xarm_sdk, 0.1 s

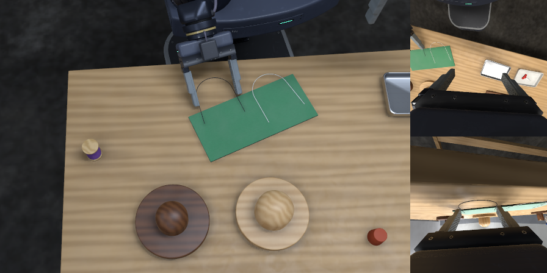R 406 -189 866, 81 7 -59, -8 100 0, 83. L 424 135 1076, 0 0 -100, 0 100 0, 110. Camera 835 -328 1716, -37 10 -92, 23 97 1
right.set_servo_cartesian([406.1, -188.6, 866.4, -179.8, 54.0, -175.0])
right.set_gripper_position(641)
left.set_servo_cartesian([424.1, 134.5, 1076.3, 179.9, -0.1, -180.0])
left.set_gripper_position(850)

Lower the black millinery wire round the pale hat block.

right.set_servo_cartesian([406.1, -188.6, 871.2, -179.7, 54.1, -174.9])
right.set_gripper_position(635)
left.set_servo_cartesian([424.1, 134.5, 1076.4, 180.0, -0.1, -180.0])
